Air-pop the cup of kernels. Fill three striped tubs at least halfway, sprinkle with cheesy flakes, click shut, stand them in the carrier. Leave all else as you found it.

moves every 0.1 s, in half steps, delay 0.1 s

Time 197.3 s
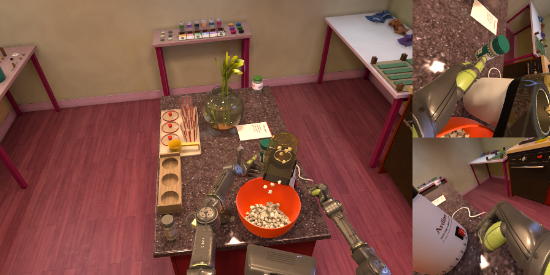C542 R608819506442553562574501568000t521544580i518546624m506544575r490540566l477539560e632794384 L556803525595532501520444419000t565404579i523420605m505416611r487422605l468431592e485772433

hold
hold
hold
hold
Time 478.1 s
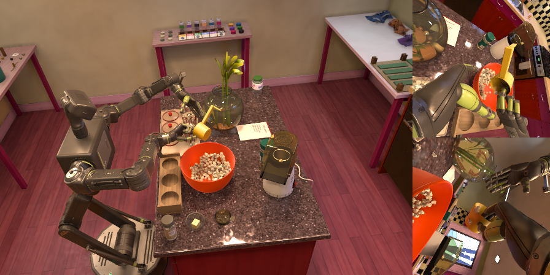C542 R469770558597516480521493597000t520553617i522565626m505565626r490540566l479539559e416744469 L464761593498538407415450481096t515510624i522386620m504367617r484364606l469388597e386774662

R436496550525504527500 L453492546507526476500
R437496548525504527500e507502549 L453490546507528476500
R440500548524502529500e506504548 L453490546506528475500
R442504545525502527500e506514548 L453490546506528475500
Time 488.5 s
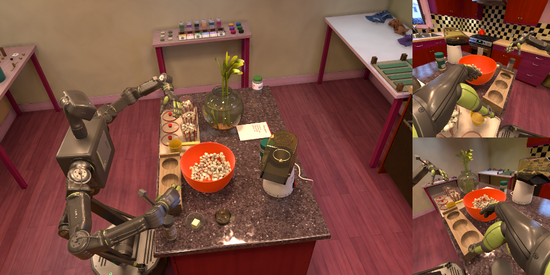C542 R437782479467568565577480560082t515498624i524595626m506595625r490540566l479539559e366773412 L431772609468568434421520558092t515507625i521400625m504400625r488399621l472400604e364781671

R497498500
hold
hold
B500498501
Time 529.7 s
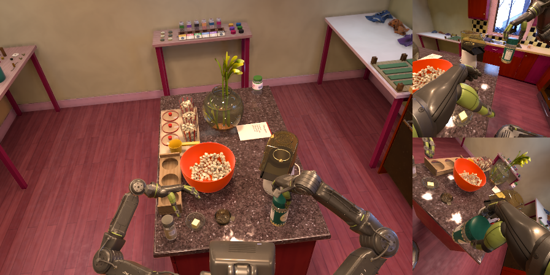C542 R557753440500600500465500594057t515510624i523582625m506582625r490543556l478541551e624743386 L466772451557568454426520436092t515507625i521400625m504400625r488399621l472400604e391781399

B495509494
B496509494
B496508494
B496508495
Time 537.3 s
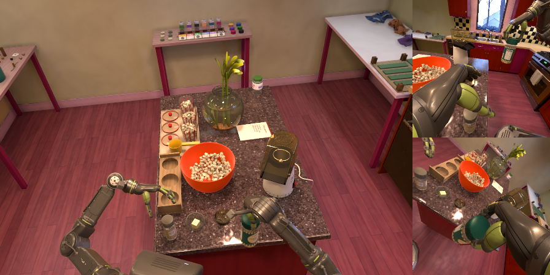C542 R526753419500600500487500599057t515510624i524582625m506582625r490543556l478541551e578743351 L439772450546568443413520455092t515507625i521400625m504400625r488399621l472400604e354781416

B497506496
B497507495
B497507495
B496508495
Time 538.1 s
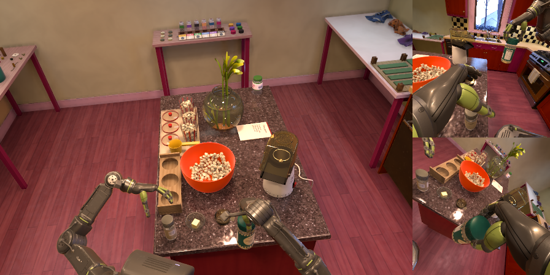C542 R521753417500600500490500600057t515510624i524582625m506582625r490543556l478541551e572743348 L436772451544568441412520457092t515507625i521400625m504400625r488399621l472400604e350781419

B496509494
B495509494
B496508495
B497507495
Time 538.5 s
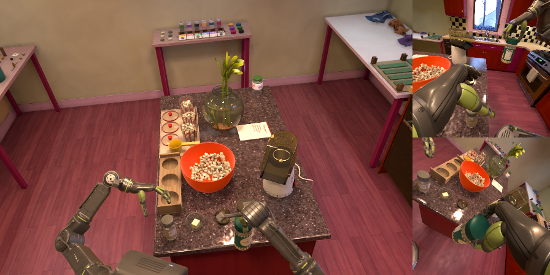C542 R518753416500600500492500600057t515510624i524582625m506582625r490543556l478541551e568743345 L433772451543568441411520459092t515507625i521400625m504400625r488399621l472400604e347781421

B497506496
B497504497
B498503498
Rt503533493
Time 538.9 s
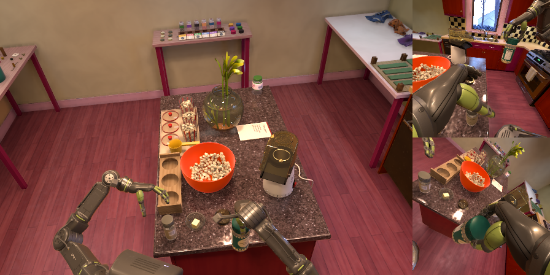C542 R516753415500600500493500600057t515510624i524582625m506582625r490543556l478541551e565743344 L432772451542568440411520460092t515507625i521400625m504400625r488399621l472400604e345781422

hold
B500501499
B499502498
B498504498
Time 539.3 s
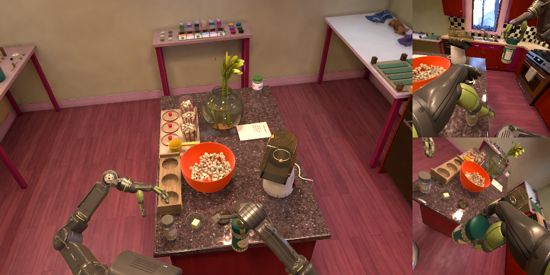C542 R516753415500600500494500600057t515510624i524582625m506582625r490543556l478541551e564743344 L432772451542568440411520460092t515507625i521400625m504400625r488399621l472400604e345781423

B497505497
B497506496
B497507495
B496508495
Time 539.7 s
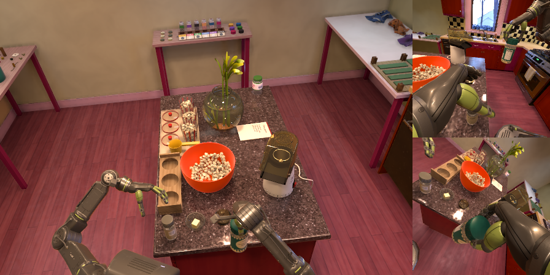C542 R514753414500600500494500600057t515510624i524582625m506582625r490543556l478541551e562743343 L431772451541568440410520461092t515507625i521400625m504400625r488399621l472400604e343781424

B496508495
B496508494
B496509494
B495510494
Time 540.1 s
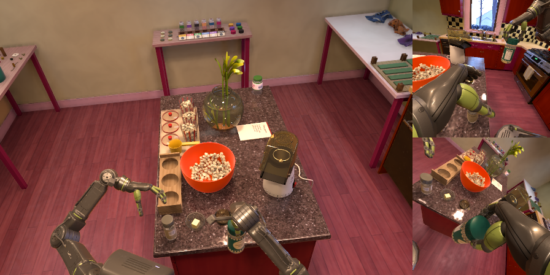C542 R512753413500600500496500600057t515510624i524582625m506582625r490543556l478541551e559743341 L429772452540568439410520462092t515507625i521400625m504400625r488399621l472400604e341781425

B495509494
B495509494
B496508494
B497507495
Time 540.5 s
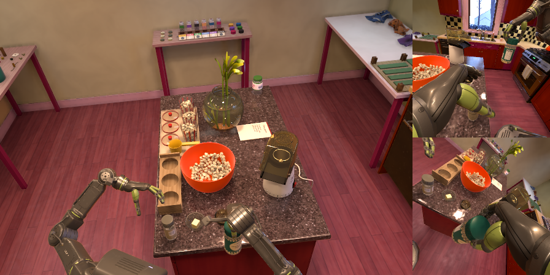C542 R509753412500600500498500600057t515510624i524582625m506582625r490543556l478541551e554743339 L426772452539568438409520464092t515507625i521400625m504400625r488399621l472400604e338781427

B497506496
B497505497
B498504497
B499503498
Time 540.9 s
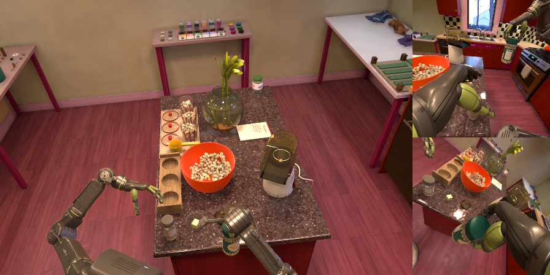C542 R507753411500600500499500600057t515510624i524582625m506582625r490543556l478541551e551743337 L425772453538568438408520465092t515507625i521400625m504400625r488399621l472400604e337781429

hold
B500501500
B499501499
B498503498
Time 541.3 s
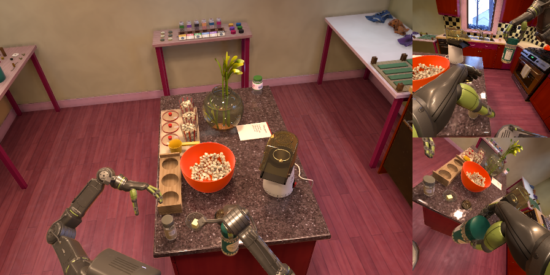C542 R506753411500600500500500600057t515510624i524582625m506582625r490543556l478541551e550743337 L424772453538568437408520466092t515507625i521400625m504400625r488399621l472400604e336781430

B498504497
B497506496
B496507495
B496508495
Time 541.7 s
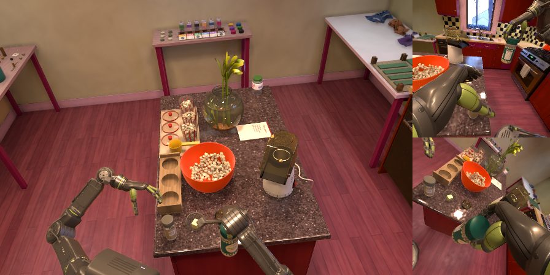C542 R505753410500600500501500600057t515510624i524582625m506582625r490543556l478541551e548743336 L424772453538568437408520466092t515507625i521400625m504400625r488399621l472400604e335781430

B496508495
B496509494
B496509494
B496509494
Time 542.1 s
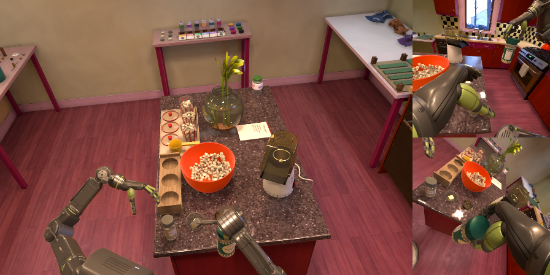C542 R502753410500600500502500600057t515510624i524582625m506582625r490543556l478541551e544743335 L422772453537568437407520468092t515507625i521400625m504400625r488399621l472400604e332781432

B495509494
B496508494
B496507495
B497507496
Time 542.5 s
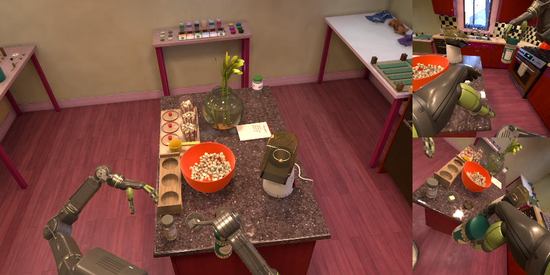C542 R499753409500600500504500600057t515510624i524582625m506582625r490543556l478541551e540743333 L419772454536568436407520470092t515507625i521400625m504400625r488399621l472400604e330781435

B497506496
B498504497
B498503498
hold
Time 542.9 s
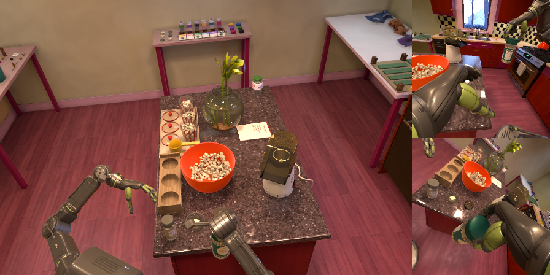C542 R497753408500600500505500600057t515510624i524582625m506582625r490543556l478541551e538743332 L418772454535568435407520471092t515507625i521400625m504400625r488399621l472400604e329781436

B500502498
B499506496
B498513492
B497521488
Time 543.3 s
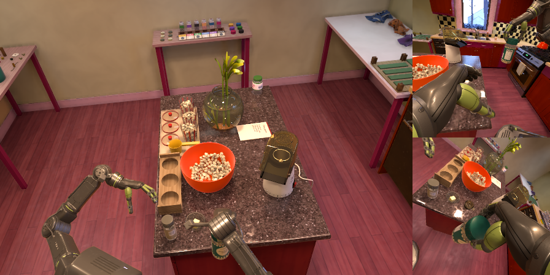C542 R497753408500600500506500600057t515510624i524582625m506582625r490543556l478541551e536743332 L418772454534568435406520471092t515507625i521400625m504400625r488399621l472400604e328781437

B496528483
B494533479
B493538476
B493544474
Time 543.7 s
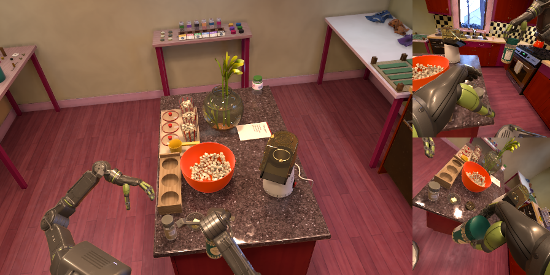C542 R490753409500600500511500599057t515510624i524582625m506582625r490543556l478541551e526743331 L414772459531568434405520476092t515507625i521400625m504400625r488399621l472400604e323781446

B493548471
B493552468
B492556465
B492558464
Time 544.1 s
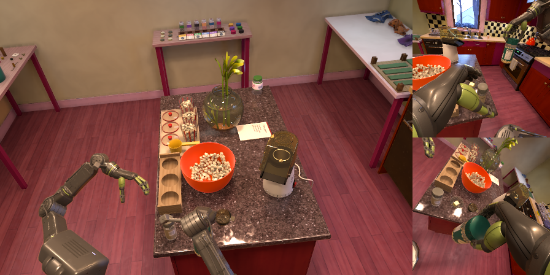C542 R478753411500600500519500598057t515510624i524582625m506582625r490543556l478541551e507743331 L406772468525568431403520484092t515507625i521400625m504400625r488399621l472400604e315781463

B491560463
B491561463
B491561462
B492561462
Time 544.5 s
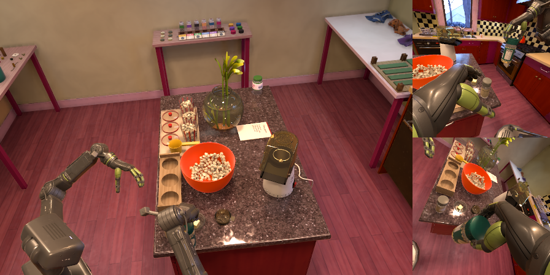C542 R463753417500600500530500595057t515510624i524582625m506582625r490543556l478541551e482743333 L398772481517568429402520495092t515507625i521400625m504400625r488399621l472400604e307781486

B492560463
B492558465
B492555466
B492551468
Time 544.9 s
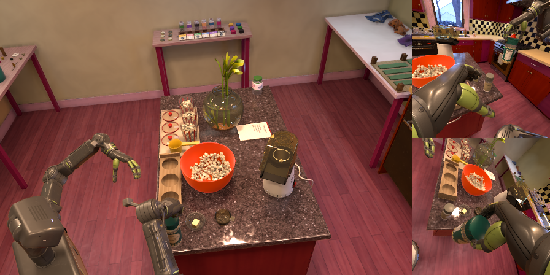C542 R449753424500600500541500591057t515510624i524582625m506582625r490543556l478541551e459743338 L391772495509568427402520506092t515507625i521400625m504400625r488399621l472400604e301781510

B492547470
B493543474
B494538477
B495532480
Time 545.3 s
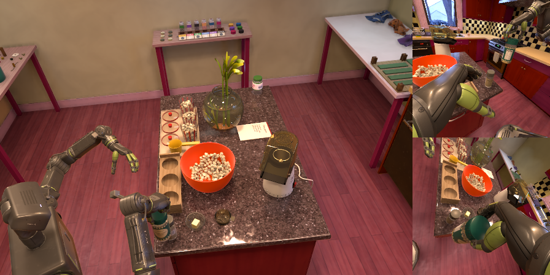C542 R438753430500600500549500587057t515510624i524582625m506582625r490543556l478541551e440743343 L387772506503568427403520515092t515507625i521400625m504400625r488399621l472400604e299781530

B496526484
B497519488
B498513492
hold
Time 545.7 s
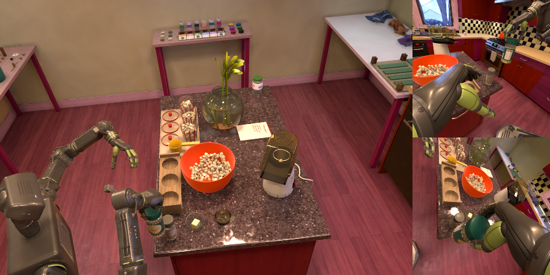C542 R432753434500600500553500585057t515510624i524582625m506582625r490543556l478541551e430743347 L385773513499568427404520520092t515507625i521400625m504400625r488399621l472400604e299781541

B500502499
hold
B501502498
B501504498
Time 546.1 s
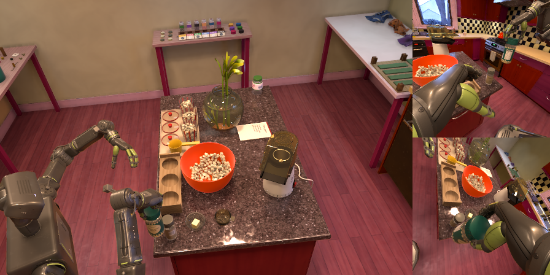C542 R432753434500600500554500584057t515510624i524582625m506582625r490543556l478541551e429743348 L386772513498568427404520521092t515507625i521400625m504400625r488399621l472400604e299781542

B501506497
B502507497
B502508496
B502508496
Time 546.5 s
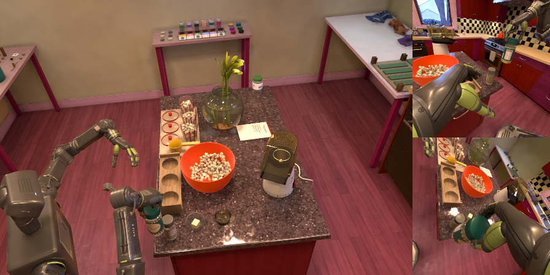C542 R431753436500600500555500584057t515510624i524582625m506582625r490543556l478541551e428743350 L386772516498568427404520522092t515507625i521400625m504400625r488399621l472400604e299781545

B502509496
B503509495
B503509495
B503510495
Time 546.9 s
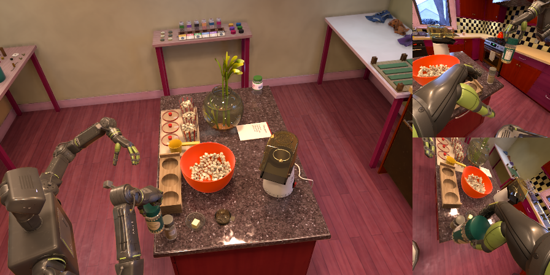C542 R431753438500600500556500583057t515510624i524582625m506582625r490543556l478541551e426743352 L387772519497568427405520523092t515507625i521400625m504400625r488399621l472400604e300781549

B503510495
B503510495
B502510495
B502510495
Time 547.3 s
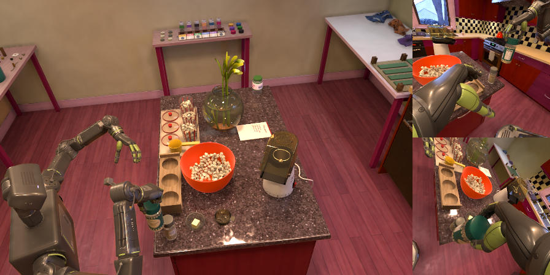C542 R431753441500600500557500582057t515510624i524582625m506582625r490543556l478541551e425743355 L388772522496568427405520524092t515507625i521400625m504400625r488399621l472400604e302781554

B502509496
B502508496
B502507496
B502506497
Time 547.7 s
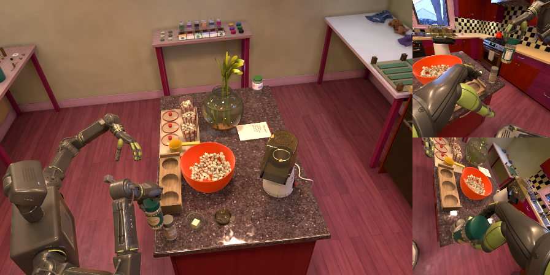C542 R430753444500600500558500581057t515510624i524582625m506582625r490543556l478541551e423743358 L388772525495568427405520526092t515507625i521400625m504400625r488399621l472400604e303781558

B502505498
B501504498
hold
B500501499
